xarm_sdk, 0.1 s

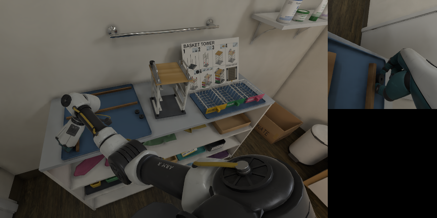R 599 -15 19, 39 31 -87, -61 79 0, 9, tips 15 30 124, 15 64 125, 7 44 66, -10 40 59, -21 39 53. Base. Head -43 43. Camera 85 -59 627, 49 -50 -72, -68 -73 4
arm.set_servo_cartesian([599.4, -15.3, 19.2, 179.9, 29.9, -142.3])
arm.set_gripper_position(81)
arm.move_thumb(15.1, 29.8, 123.9)
arm.move_index(15.1, 64.2, 124.7)
arm.move_middle(6.7, 43.8, 66.5)
arm.move_ring(-9.8, 40.2, 58.9)
arm.move_little(-21.2, 39.3, 53.1)
base.move(0.0, 0.0, 0.0)
head.move(-43.0, 43.0)

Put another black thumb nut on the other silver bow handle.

arm.set_servo_cartesian([599.6, -15.3, 20.9, 179.9, 29.9, -142.3])
arm.set_gripper_position(0)
arm.move_thumb(15.9, 39.7, 121.3)
arm.move_index(16.2, 54.7, 122.2)
arm.move_middle(6.7, 43.8, 64.5)
arm.move_ring(-9.9, 41.3, 56.5)
arm.move_little(-21.1, 40.2, 51.7)
head.move(-42.9, 42.8)
